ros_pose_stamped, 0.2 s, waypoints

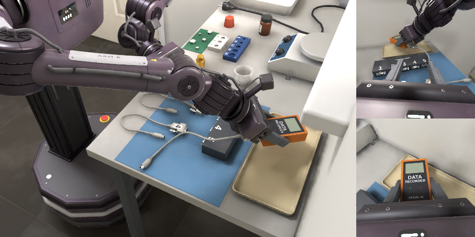R 739 -57 825, 59 46 -66, 62 -79 0, 60. L 509 -54 871, 93 -29 -25, -31 -95 -5, 55. Camera 811 -614 1404, -36 60 -71, 87 48 -3
right_pose: {position: {x: 0.7389, y: -0.0566, z: 0.8245}, orientation: {x: -0.861, y: -0.297, z: -0.391, w: 0.134}}
right_gripper: {position: 0.0596}
left_pose: {position: {x: 0.5093, y: -0.0541, z: 0.8708}, orientation: {x: 0.777, y: -0.138, z: 0.610, w: 0.076}}
left_gripper: {position: 0.0551}

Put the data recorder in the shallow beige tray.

right_pose: {position: {x: 0.7508, y: -0.0376, z: 0.8220}, orientation: {x: -0.807, y: -0.421, z: -0.367, w: 0.191}}
right_gripper: {position: 0.0496}
left_pose: {position: {x: 0.5090, y: -0.0548, z: 0.8711}, orientation: {x: 0.777, y: -0.138, z: 0.610, w: 0.076}}
